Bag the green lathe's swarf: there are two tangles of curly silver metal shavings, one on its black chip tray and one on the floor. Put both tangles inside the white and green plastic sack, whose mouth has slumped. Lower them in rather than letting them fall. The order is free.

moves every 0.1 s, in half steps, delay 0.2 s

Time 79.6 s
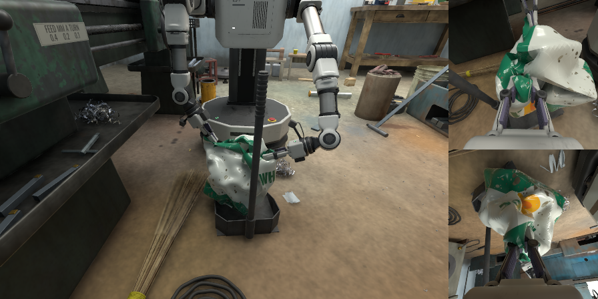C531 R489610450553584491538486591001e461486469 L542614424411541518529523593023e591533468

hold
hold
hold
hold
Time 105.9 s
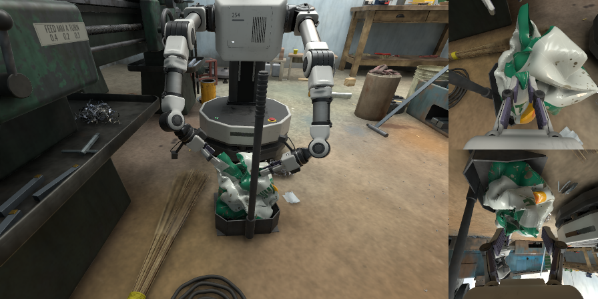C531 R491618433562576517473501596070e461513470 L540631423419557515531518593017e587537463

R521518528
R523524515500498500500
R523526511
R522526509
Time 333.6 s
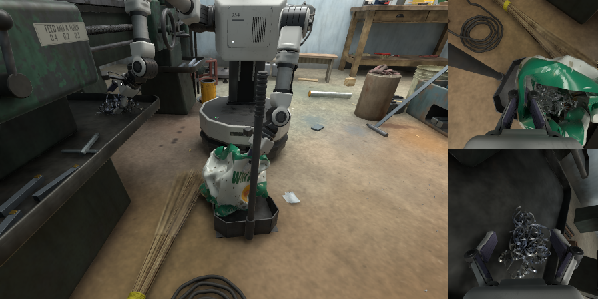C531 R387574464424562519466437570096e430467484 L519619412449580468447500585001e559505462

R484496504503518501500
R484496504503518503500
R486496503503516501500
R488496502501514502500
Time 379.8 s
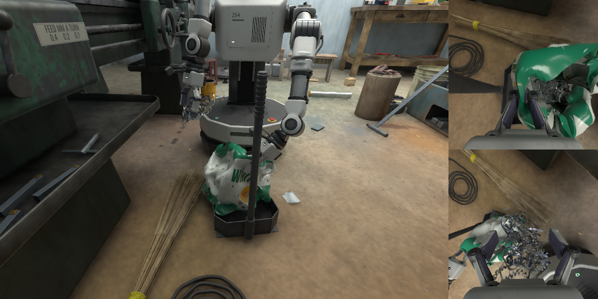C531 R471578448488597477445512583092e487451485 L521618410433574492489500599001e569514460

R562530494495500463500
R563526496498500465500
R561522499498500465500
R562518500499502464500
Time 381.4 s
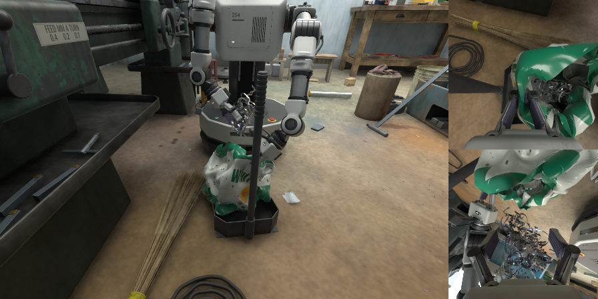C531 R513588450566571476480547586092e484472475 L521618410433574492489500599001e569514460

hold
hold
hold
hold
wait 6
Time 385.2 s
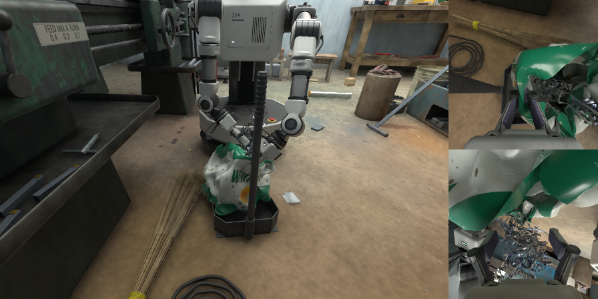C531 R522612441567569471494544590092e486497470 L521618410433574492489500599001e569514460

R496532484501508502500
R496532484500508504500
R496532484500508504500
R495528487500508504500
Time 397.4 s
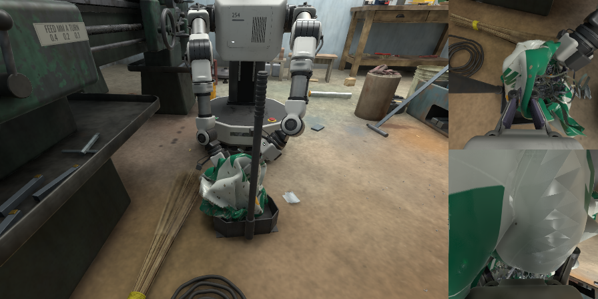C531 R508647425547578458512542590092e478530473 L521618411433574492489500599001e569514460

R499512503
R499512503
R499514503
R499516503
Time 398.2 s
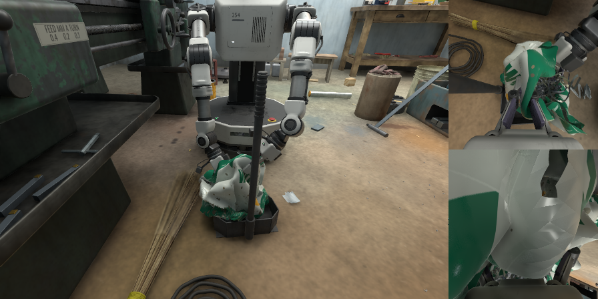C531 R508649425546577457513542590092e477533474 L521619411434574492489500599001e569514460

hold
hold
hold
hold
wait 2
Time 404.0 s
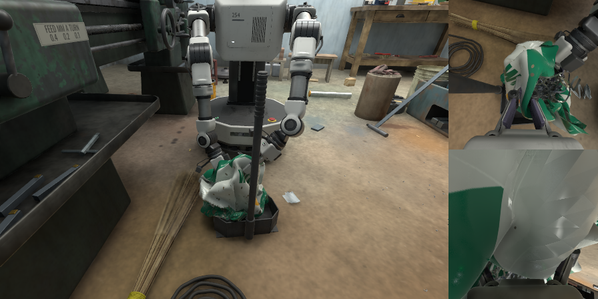C531 R507651425545580459510541591092e478534475 L521619411434574492489500599001e569515460

R496514506503496509500
R501496502500500500500 L501498502
hold
hold
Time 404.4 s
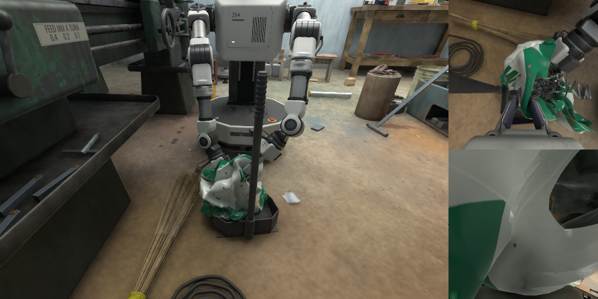C531 R507652424542581460506541591092e478535475 L521619411433574492489500599001e569515460

hold
hold
hold
hold
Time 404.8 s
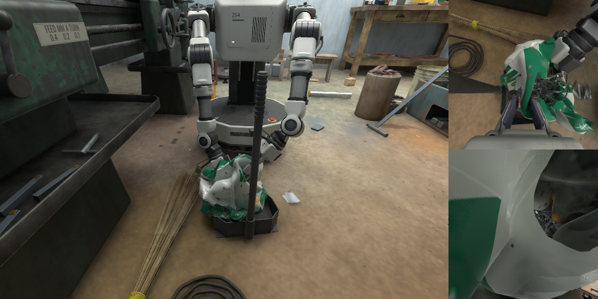C531 R507652424543581460508541591092e478534475 L521619411433574492489500599001e569515460

hold
hold
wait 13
R501500504500500500510
hold
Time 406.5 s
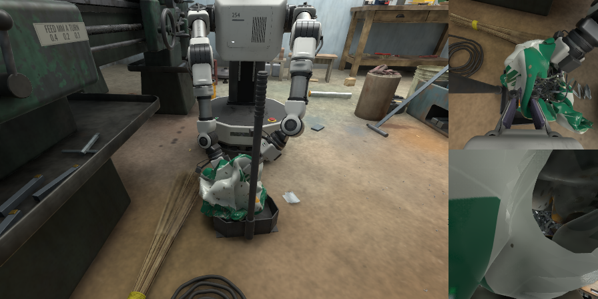C531 R507652424543581460508541591092e478534475 L521619411433574492489500599001e569515460

hold
hold
hold
hold
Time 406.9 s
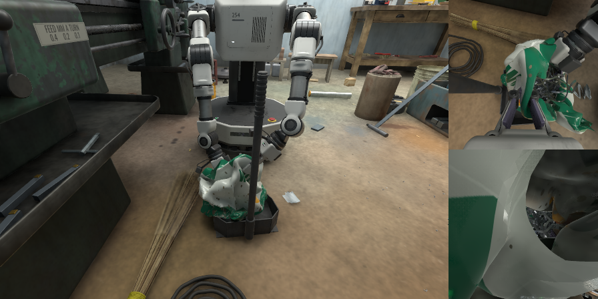C531 R507652424543581460508541591096e478534475 L521619411433574492489500599001e569515460

hold
hold
R499496503
R494490507
R489480510
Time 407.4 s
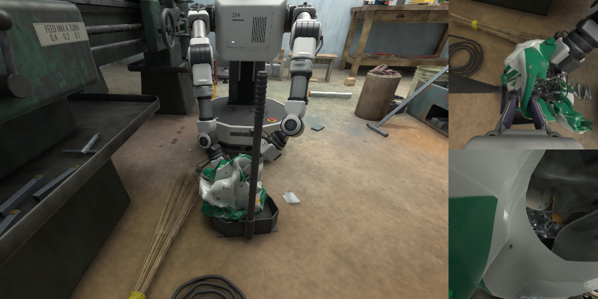C531 R507652424543581460508541591096e478534475 L521619411433574492489500599001e569514460

R488474513
R488472513
R488476513
R488474513
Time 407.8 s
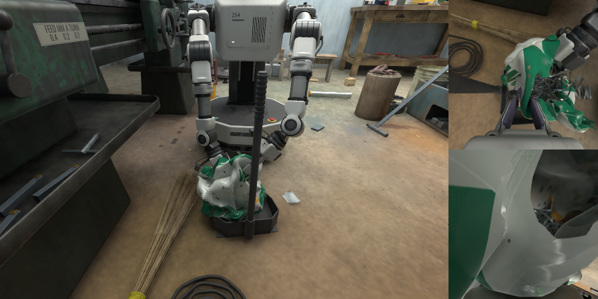C531 R506649426543581460508541591096e477529473 L521619411433574492489500599001e569514460

R488474513
R488474513
R488474513
R487476511
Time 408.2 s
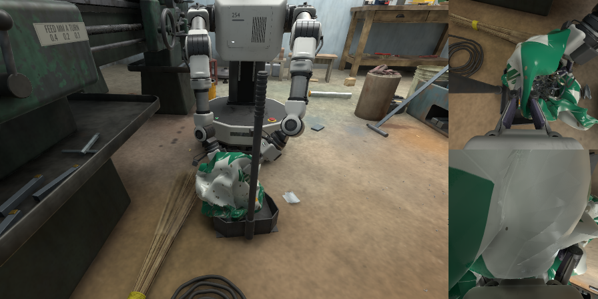C531 R503644429543581460508541591095e476524471 L521619411433574492489500599001e569514460

R490484508
hold
R501498502
hold
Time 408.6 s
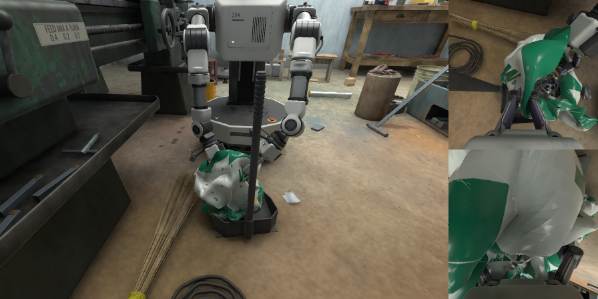C531 R501641430543581460508541591096e475520471 L521619411433574493489500599001e569515460

hold
hold
hold
hold
hold
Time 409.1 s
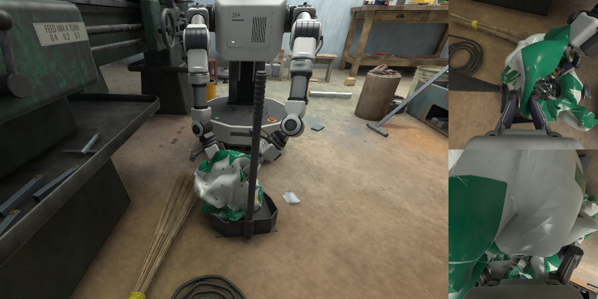C531 R501641430543581460508541591096e475520471 L521619411433574493489500599001e569514460

hold
hold
hold
hold
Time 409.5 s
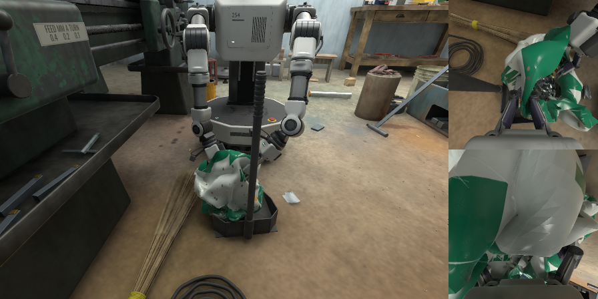C531 R501641430543581460508541591096e475520471 L521619411433574493489500599001e569514460

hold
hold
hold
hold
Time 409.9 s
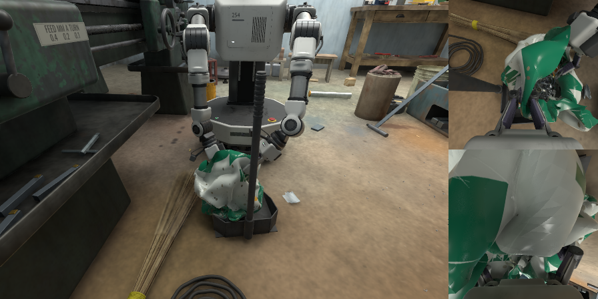C531 R501641430543581460508541591096e475520471 L521619411433574493489500599001e569514460

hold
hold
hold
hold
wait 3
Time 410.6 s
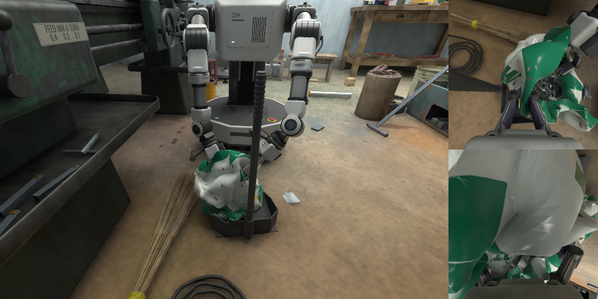C531 R501641430543581460508541591096e475520471 L521619411433574492489500599001e569514460

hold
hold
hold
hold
R500482504500500500479
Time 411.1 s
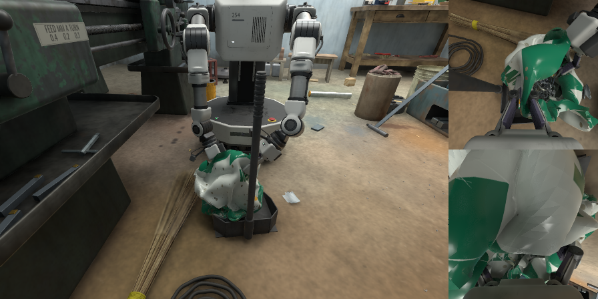C531 R501641430543581460508541591096e475520471 L521619411433574493489500599001e569514460

R498466507
R499452509
R499452509
R497450510499498498500
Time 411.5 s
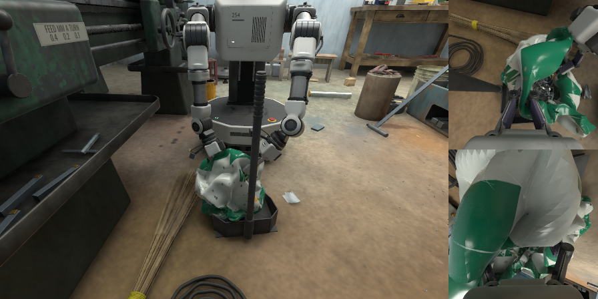C531 R501636431543581460508541591075e476515470 L521619411433574493489500599001e569514460

R498450511499496498500
R495442517499494498500
R495434521499494498500
R492428524499492496500
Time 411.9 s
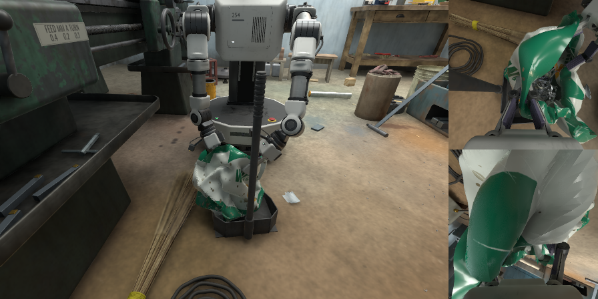C531 R501627433544581460506541591075e476505469 L521619411433574493489500599001e569514460

R491428527499490496500
R484428527497490497500
R478426532
R466424536497496499500
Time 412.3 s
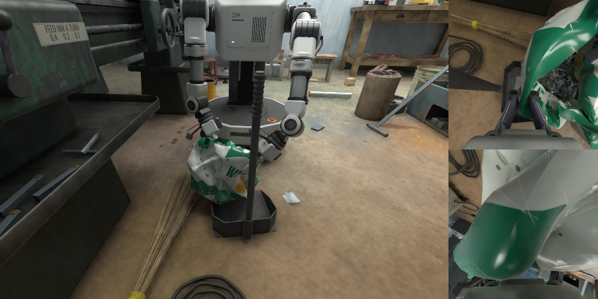C531 R499613438548579462502542591074e475492469 L521619411433574493489500599001e569514460

R460424541499498498500
R457428539
R457432539
R465444532
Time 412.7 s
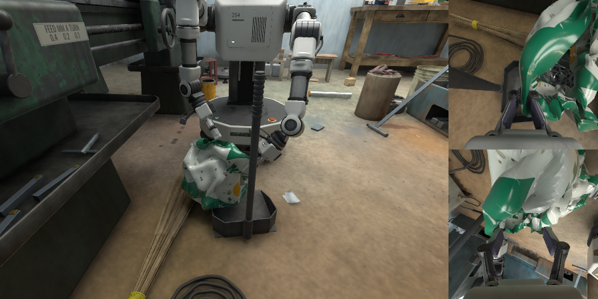C531 R492599445549579462501543590075e468478472 L521619411433574492489500599001e569515460

R475458524
R486478514
R494490507
hold
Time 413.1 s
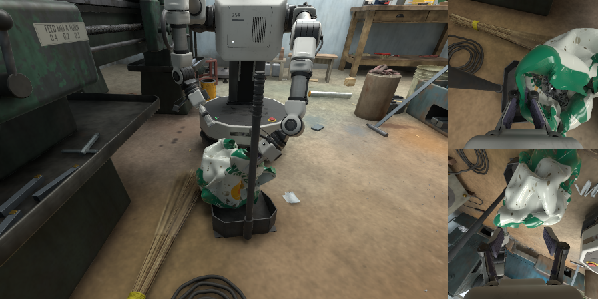C531 R486591450549579462501543590075e460469475 L521619411433574492489500599001e569515460

hold
hold
hold
hold
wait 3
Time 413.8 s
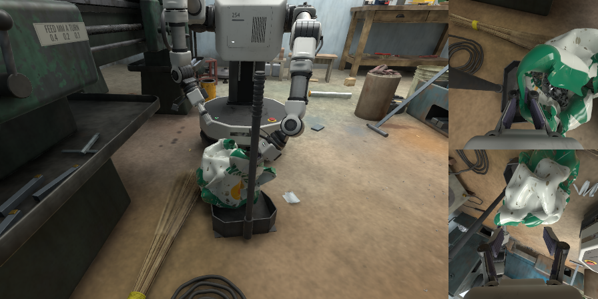C531 R486591450549579462501543590075e460469475 L521619411433574492489500599001e569514460

hold
hold
hold
hold
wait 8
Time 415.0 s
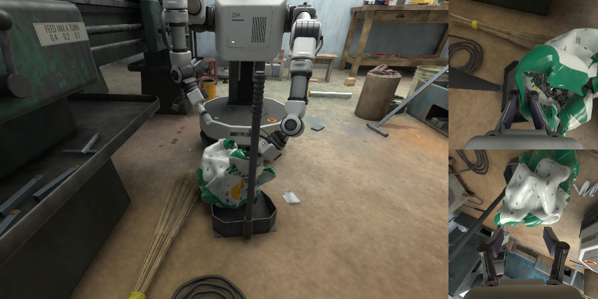C531 R486591450549579462501543590075e460469475 L521619411433574492489500599001e569514460

hold
hold
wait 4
L501480508
L501462515
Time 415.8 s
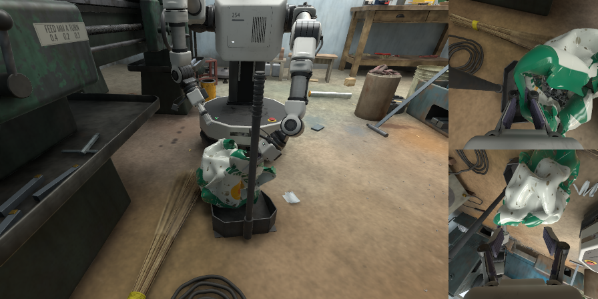C531 R486591450549579462501543590075e460469475 L521619411433574492489500599001e569514460

L501446519
L501444521501500502500
L501442521
L501442521
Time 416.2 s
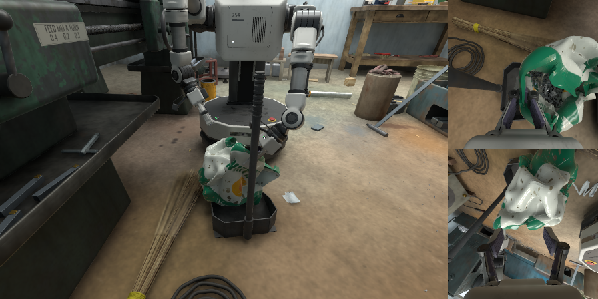C531 R486591450549579462501543590075e460469475 L521609414433574492489500599001e568504459

L501440521501502502500
L501436521
L502434523500500504500
L502434523
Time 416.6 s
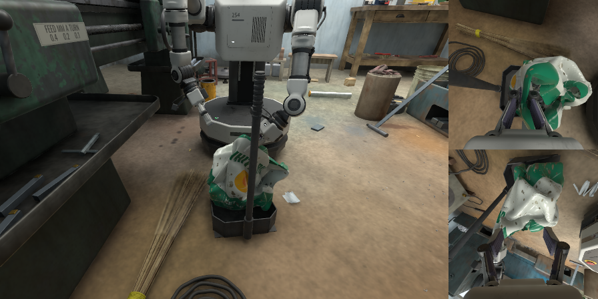C531 R486591450549579463501543590075e460469475 L521600418432573492489500599001e567491460

L502434523
L501432521501502504500
L503432520
L504432518
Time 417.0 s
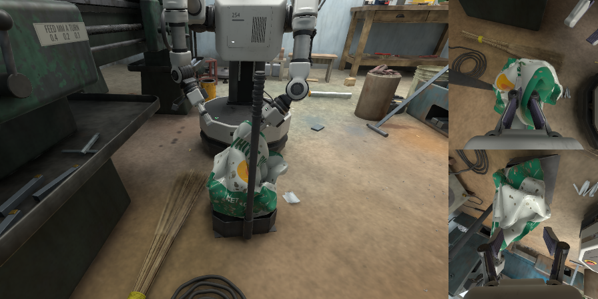C531 R486591450549579463501543590075e460469475 L522587422431572492488500599001e565479463

L506432515501500502500
L504430511
L505432509
L507432508
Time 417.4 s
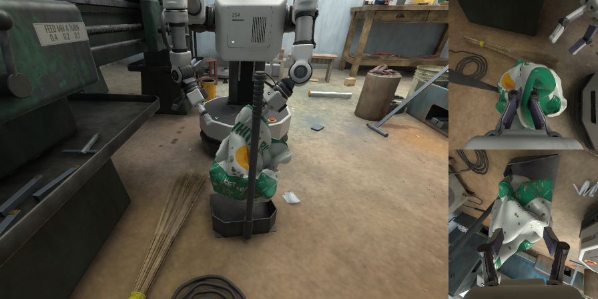C531 R486591450549579463501543590075e460469475 L523573424430571492488500599001e565467467

L507432508
L507432508
L507438506
L507448506
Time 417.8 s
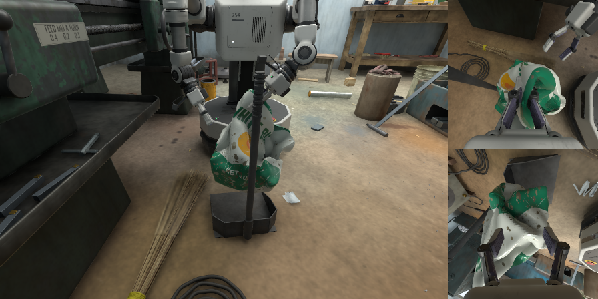C531 R486591450549579463501543590075e460469475 L524562426430571492488500599001e565457472

L503468503
hold
hold
hold
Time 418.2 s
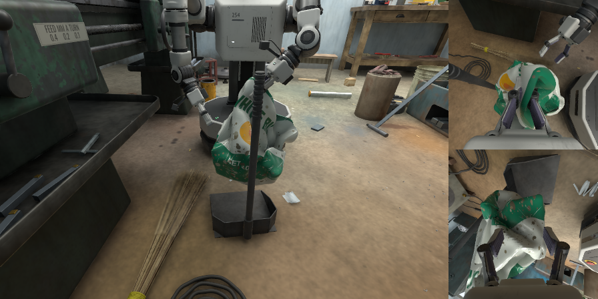C531 R486591450549579462501543590075e460469475 L524555426430571492489500599001e566451475

hold
hold
hold
hold
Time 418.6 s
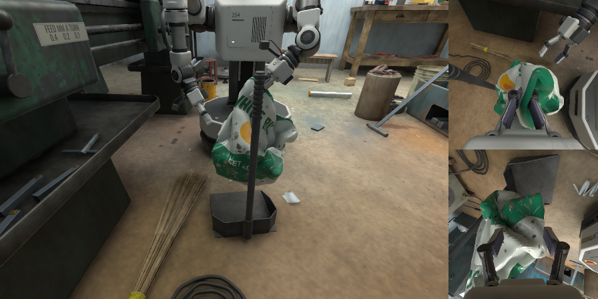C531 R486591450549579462501543590075e460469475 L524555426430571492489500599001e566452475

hold
hold
hold
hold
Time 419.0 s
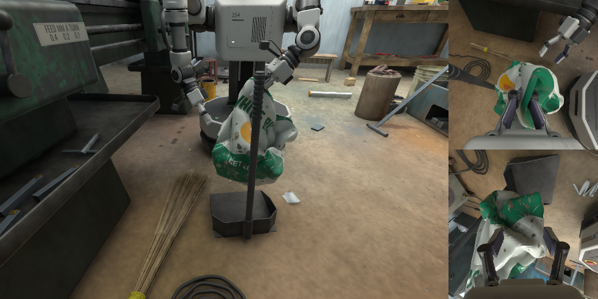C531 R486591450549579462501543590075e460469475 L524555426430571492489500599001e566452475

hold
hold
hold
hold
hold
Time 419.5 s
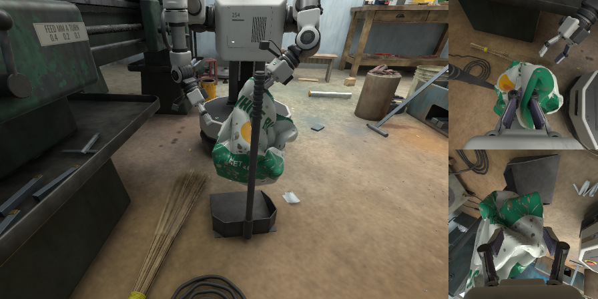C531 R486591450549579462501543590075e460469475 L524555426430571492489500599001e566452475

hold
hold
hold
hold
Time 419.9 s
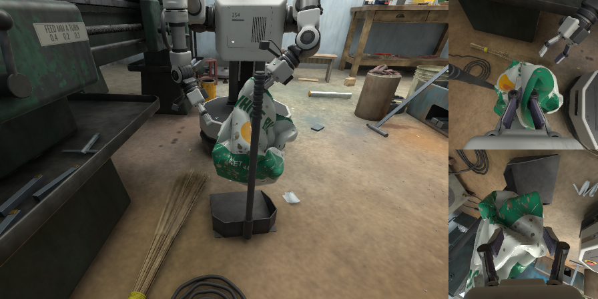C531 R486591450549579462501543590075e460469475 L524555426430571492489500599001e566452475

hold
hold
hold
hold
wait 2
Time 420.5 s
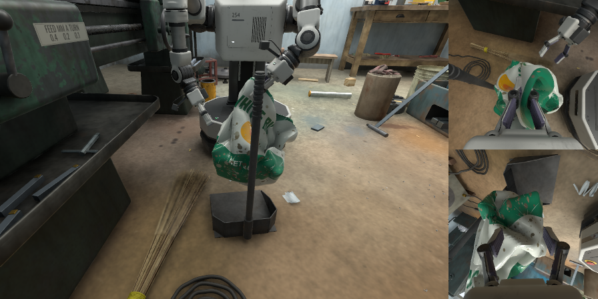C531 R486591450549579462501543590075e460469475 L524555426430571492489500599001e566452475

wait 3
L524496502496500501500
L549494499494498500500
L572492499491496499500
L585490498490496497500
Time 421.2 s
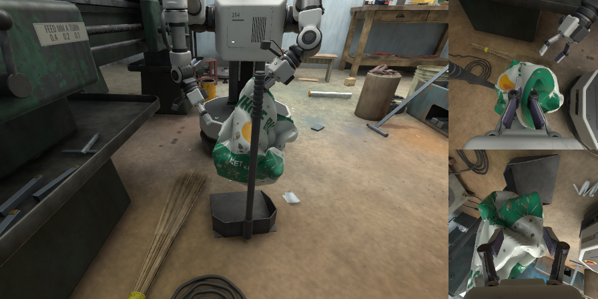C531 R486591450549579462501543590075e460469475 L528555426430571491488502599001e570451475

L591492498490496497500
L594492495490496497500
L592492489489494498500
L593490485489494498500
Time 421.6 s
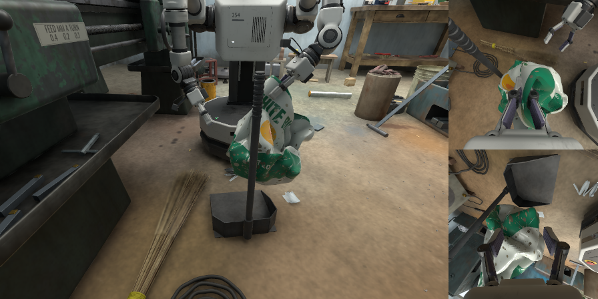C531 R486591450549579462501543590075e460469475 L545554425431571484486508599001e587447474

L594490478488492496500
L596490471487492494500
L595490463485490495500
L592490455485488495500
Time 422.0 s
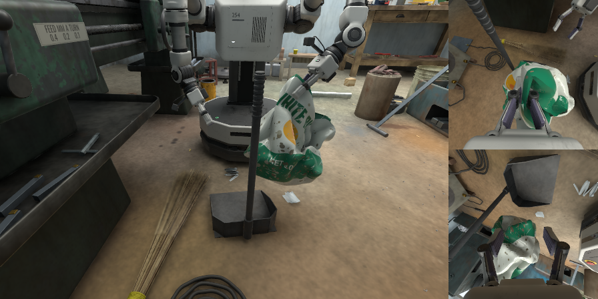C531 R486591450549579462501543590075e460469475 L565552420433570474481517597001e607447475

L589490448483486494500
L584490439482486492500
L575490427480486492500
L561488418479486491500
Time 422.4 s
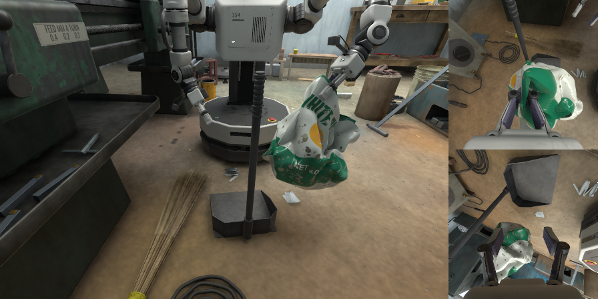C531 R486590450549579462501543590075e460469475 L581551410438568461474528592001e622450478

L546488406477486489500
L533486400476486487500
L522486398476486487500
L513486397474486488500
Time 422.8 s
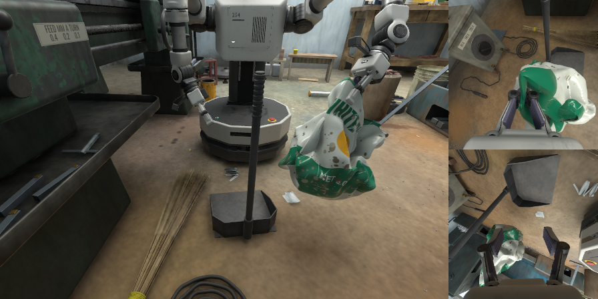C531 R486590450549579462501543590075e460469475 L590549392446566447469542585001e623454475

L508486401474488488500
L504486407476488487500
L503484409478488487500
L498486415477490485500
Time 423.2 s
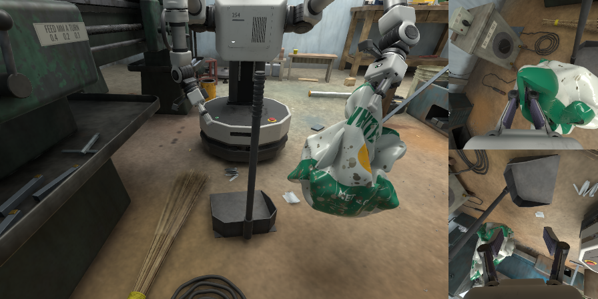C531 R486591450549579462501543590075e460469475 L592547374455561434467557575001e616460469

L497486416477492485500
L495486419480492486500
L494486427482492487500
L496488442485492488500
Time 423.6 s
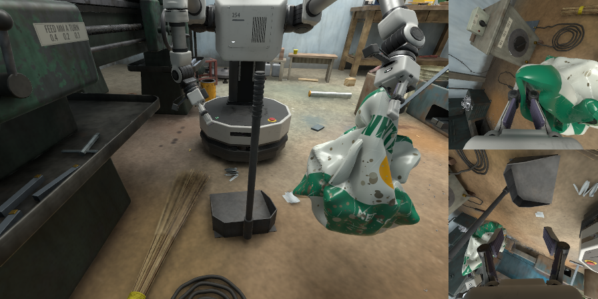C531 R486590450549579462501543590075e460469475 L592546360463556426468567567001e609468464

L496490465489496493500
hold
hold
hold
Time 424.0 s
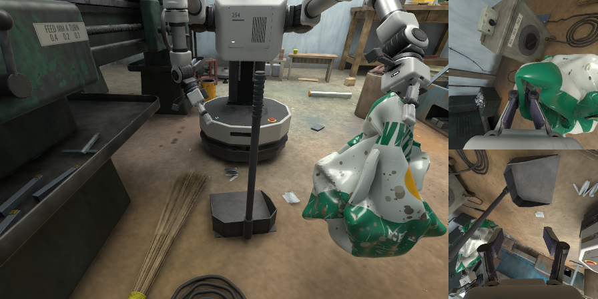C531 R486590450549579462501543590075e460469475 L592545352468553422470573562001e605473462

hold
hold
hold
hold
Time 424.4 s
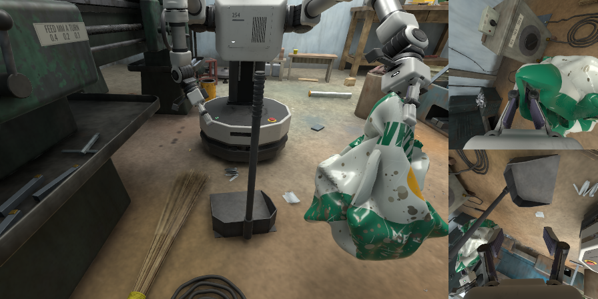C531 R486591450549579462501543590075e460469475 L591545352468553421470573561001e605473461

hold
hold
hold
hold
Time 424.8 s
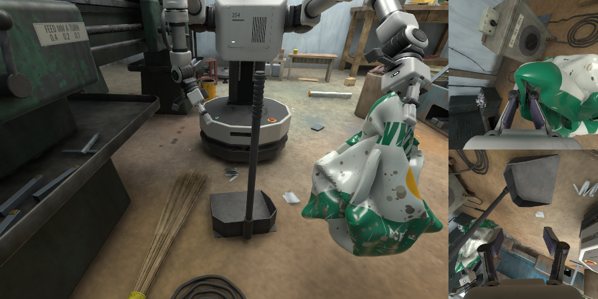C531 R486591450549579462501543590075e460469475 L591545352468553421470573561001e605473461

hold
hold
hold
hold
